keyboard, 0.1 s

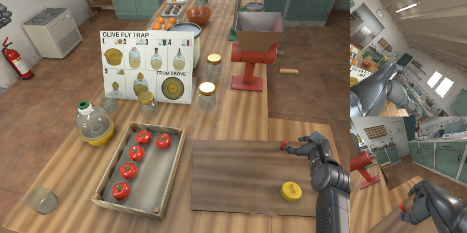R 327 603 400, -36 66 66, 88 0 47, 30, tips 15 15 124, 15 78 126, 6 43 74, -10 40 66, -21 40 59. L -450 175 480, 95 -7 -31, -27 32 -91, 96, tips 15 12 123, 21 -106 124, 4 -106 125, -13 -107 122, -28 -104 102. Camera 681, -7 74 67, 100 10 0

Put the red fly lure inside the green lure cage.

R> a2 f3 w3 x2 thumb 0 2 0 index 0 -3 0
